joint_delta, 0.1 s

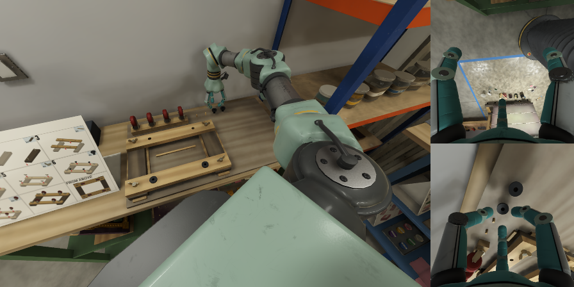R joints 85 48 -100 46 -111 93 -5, 582 -503 76, 0 0 -100, -91 41 0, 37, tips 0 -27 146, 23 13 147, -23 13 147. L joints -10 121 12 122 -90 88 -81, 347 395 281, 0 0 -100, 0 -100 0, 142, tips 0 82 147, 71 -41 147, -71 -41 147. Torso joints 434. Base. Head -42 52. Camera 81 -51 603, 45 -42 -79, -68 -74 0

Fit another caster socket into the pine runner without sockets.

R463489512478510467503499t500500500i499500500m500500500 L499500500500500500500500 B500500500
